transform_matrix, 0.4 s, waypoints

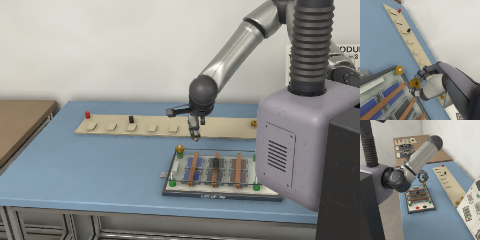R 438 -72 107, 1 -2 -100, 82 -57 2, 20, tips 12 22 104, 20 55 105, 5 56 105, -8 36 47. Base. Camera -361 642 694, 69 -57 -45, -65 -75 -5
matrix: 0.575 0.818 0.013 0.438 0.818 -0.574 -0.017 -0.072 -0.007 0.020 -1.000 0.107; gripper: 0.020; thumb: 0.012 0.022 0.104; index: 0.020 0.055 0.105; middle: 0.005 0.056 0.105; ring: -0.008 0.036 0.047
base: 0.000 0.000 0.000

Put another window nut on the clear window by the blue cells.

matrix: -0.032 0.999 0.018 0.413 0.999 0.032 -0.001 0.006 -0.001 0.018 -1.000 0.107; gripper: 0.005; thumb: 0.014 0.033 0.102; index: 0.020 0.050 0.104; middle: 0.005 0.050 0.103; ring: -0.008 0.035 0.048
